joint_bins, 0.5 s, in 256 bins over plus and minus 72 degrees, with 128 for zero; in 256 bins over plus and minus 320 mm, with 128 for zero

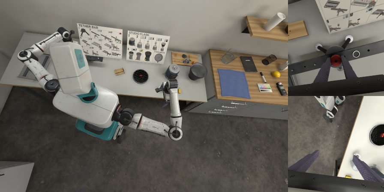R joints 119 90 -100 118 -81 107 -86, 329 -430 253, 0 0 -100, 90 43 0, 128. L joints 83 71 -83 90 87 -91 -150, 461 451 146, 0 0 -100, 20 -98 0, 39. Torso joints 391. Base. Camera -97 -305 1218, 37 2 -93, 35 -93 12

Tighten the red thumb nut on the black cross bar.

128 128 128 128 128 128 128 255 128 127 128 127 129 128 127 99 128 128 128 128
